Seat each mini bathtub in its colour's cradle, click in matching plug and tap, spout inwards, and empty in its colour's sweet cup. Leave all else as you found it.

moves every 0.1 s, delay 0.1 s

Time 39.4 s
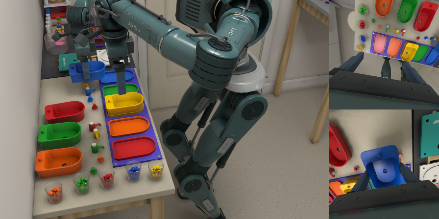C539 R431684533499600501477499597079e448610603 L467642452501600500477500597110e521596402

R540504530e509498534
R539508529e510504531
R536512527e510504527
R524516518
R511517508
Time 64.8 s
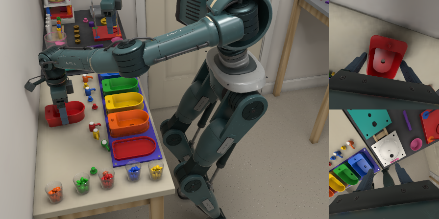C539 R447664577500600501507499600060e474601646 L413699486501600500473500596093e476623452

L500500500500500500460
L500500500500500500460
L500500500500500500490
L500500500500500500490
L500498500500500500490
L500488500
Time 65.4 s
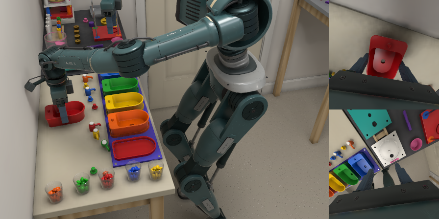C539 R447664577500600501507499600060e474601646 L413699486501600500473500596079e476623452

L502475498
L511466493
L522466486
L532473479500501499500e518481458
L539482475500501499500e525485455
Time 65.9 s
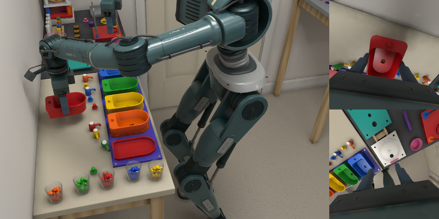C539 R447664577500600501507499600060e474601646 L419685482500600500473500596079e481614437

L543491473e529490456
L545496472500501499500
L545499472
L545500472500501499500
L545501472
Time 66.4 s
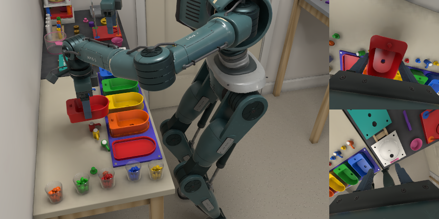C539 R447664577500600501507499600060e474601646 L440681468500600500474500597079e494611419

L544502473500501499500
L544504473
L544507473500501500500e545498477
L541513475500501500500e542498482
L535518478
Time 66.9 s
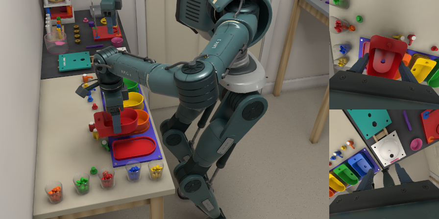C539 R447664577500600501507499600060e474602646 L464682453501600500476500597079e517611403

L522522486500501499500
L509521494
L502512499
L501504500
L500500500
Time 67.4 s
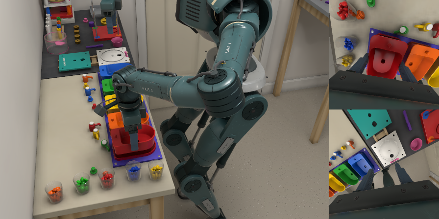C539 R447664577500600501507499600060e474601646 L474692447501600500477500597079e527613400

hold
hold
L499503500
L499506500500501501500
L500508500
L500508500
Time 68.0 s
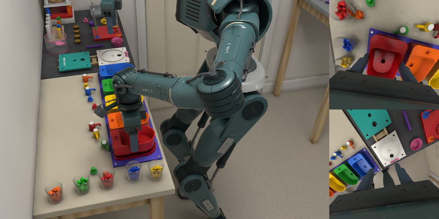C539 R447664577500600501507499600060e474601646 L474693447501600500478500598079e526614400

L500508501
L500506500
L500504500
L500503500
hold
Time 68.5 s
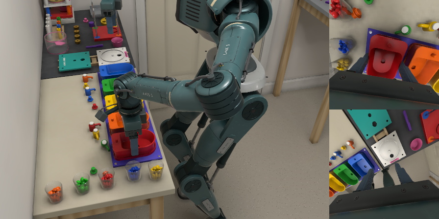C539 R447664577500600501507499600060e474601646 L474697447501600500478500598079e526615400

hold
L500502500499500501511
hold
hold
L500500500500500500500
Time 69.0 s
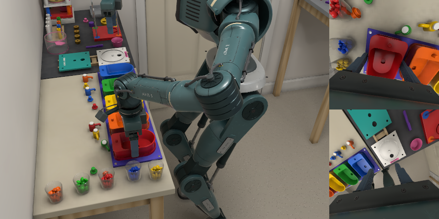C539 R447664577500600501507499600060e474601646 L474697447500600500478500598090e525615400

R499500506 L500492500
R496500516 L499480500
R493500528 L492473494
R491500537 L479474483
R491500537 L468482473500500500460
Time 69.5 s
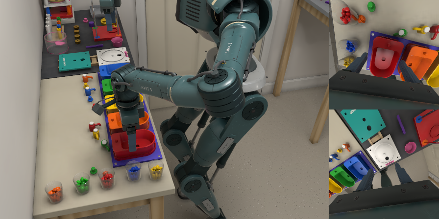C539 R445664585500600501507499600060e479602650 L471689445500600500478500598090e527613400

R493500529 L462492467500500500460e486495504
R496500517500500500500 L459500465500500500460e481497506
R498500507 L459505465
L467510472
L478516482500500500460
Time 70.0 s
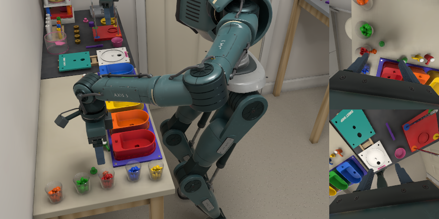C539 R443664596501600501507499600060e489604655 L449688426501600500478500598077e517612403

L489515491500500500460
L496507497499500501460
L500502499499500501466
hold
hold
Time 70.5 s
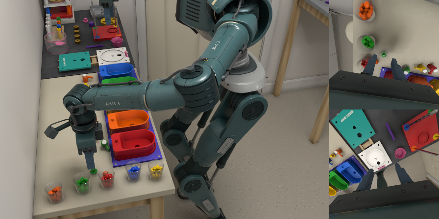C539 R443664596500600501507499600060e489604655 L446692424500600500478500598036e514614405

hold
L500511500
L501521500501499499500
L501522500
L500516500
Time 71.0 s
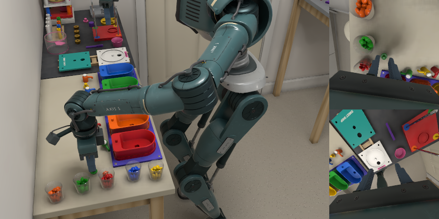C539 R443664596500600501507499600060e489604655 L446698424501600500477500597025e513616405

L500511501
L500506501
hold
hold
L500500500500500500475
hold
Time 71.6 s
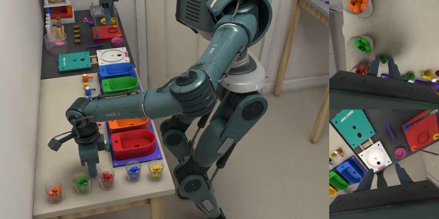C539 R443664596500600501507499600060e489604655 L447702424501600500477500597025e513618406

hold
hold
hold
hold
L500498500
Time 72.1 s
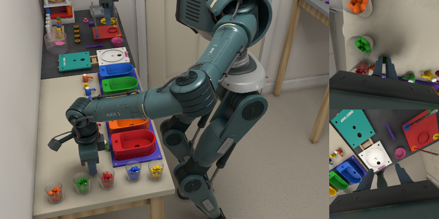C539 R443664596500600501507499600060e489604655 L447702424501600500477500597010e513618406

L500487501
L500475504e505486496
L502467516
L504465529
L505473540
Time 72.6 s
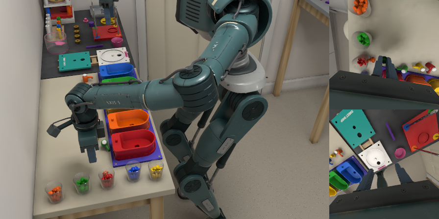C539 R443664596500600501507499600060e489605655 L447689431501600500477500597011e514612405

L505483548500500500500
L506492552
L506496554e479498512
L506499554e477498514
L506500553e475501517
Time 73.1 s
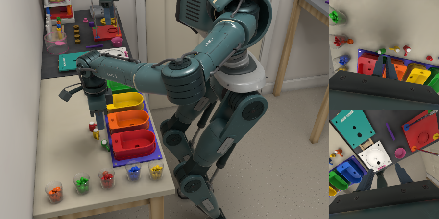C539 R443664596500600501507499600060e489604655 L451683458501600500477500597010e505611410

L507501553e474502519
L507500553
L506500553
L506500553
L507500553
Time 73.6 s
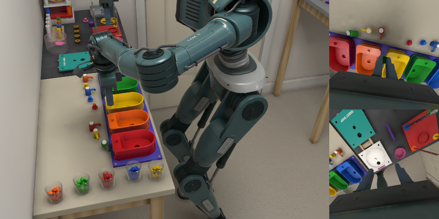C539 R443664596500600501507499600060e489605655 L454684484501600500477500597010e493612420

L506501553
L506504552500500500500e475504537
L506507552
L505514548
L505522541
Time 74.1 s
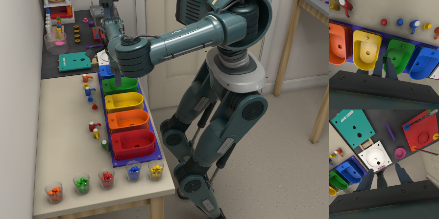C539 R443664596500600501507499600060e489604655 L458686513501600500477500597010e479615440

L504525526
L501523511
L500514502
hold
hold
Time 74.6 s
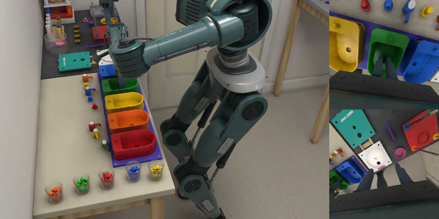C539 R443664596500600501507499600060e489604655 L460696522501600500477500597010e476623451

hold
L499500499
L499501499500501500500
L499502500
L500503500
L500504500
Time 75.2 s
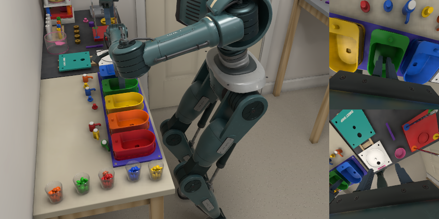C539 R443664596500600501507499600060e489604655 L459697522501600500478500598010e476623451

L500505500
L501505500
L501506500
L500507500
L500508500
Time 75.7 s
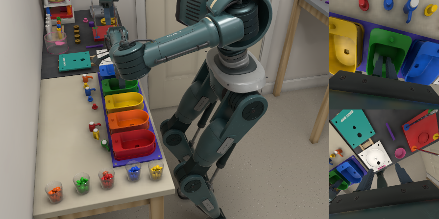C539 R443664596500600501507499600060e489604655 L460699522501600500478500598010e476625451

L500510500
L500511500
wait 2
L500507500
L500502500e500498499
L500499500e499496500
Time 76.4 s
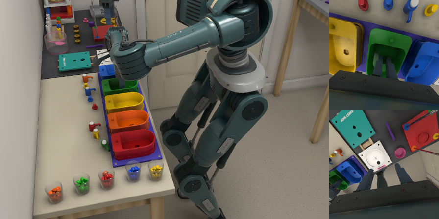C539 R443664596500600501507499600060e489604655 L460699522501600500478500598010e476624452

L500496500
hold
hold
hold
L500501500
L500503500500500500511
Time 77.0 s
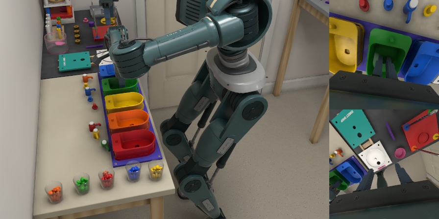C539 R443664596500600501507499600060e489604655 L460698522501600500478500598010e476624451

L500503500
hold
hold
L500498500
L500488500
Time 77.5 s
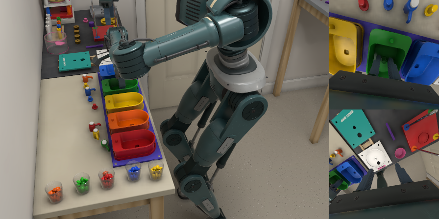C539 R443664596500600501507499600060e489604655 L460699522501600500478500598021e476624452

L498476499
L486469495
L473469489
L461478484
L455491482500500500497e499491500
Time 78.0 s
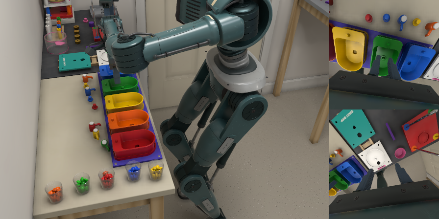C539 R443664596500600501507499600060e489604655 L451685519501600500478500598021e476617449

L453502482
L458510484
L471516488
L485518494
L494513498
